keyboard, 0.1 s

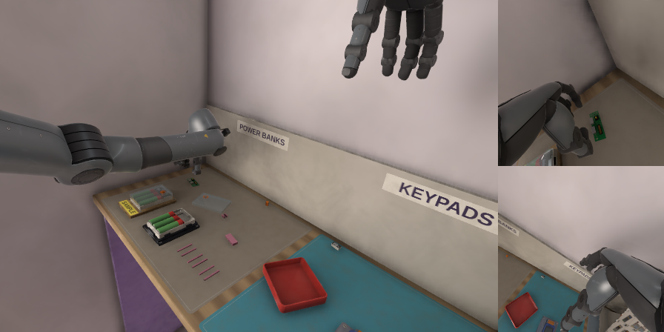R 168 16 370, 0 100 0, 79 0 62, 96, tips 17 -13 122, 29 106 124, 6 107 125, -18 107 121. L -176 410 826, 0 100 0, 70 0 -71, 24, tips 17 -18 107, 27 -75 109, 6 -44 75, -13 -41 66. Camera 457, 3 42 91, 100 -7 0

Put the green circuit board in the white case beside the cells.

L> f7
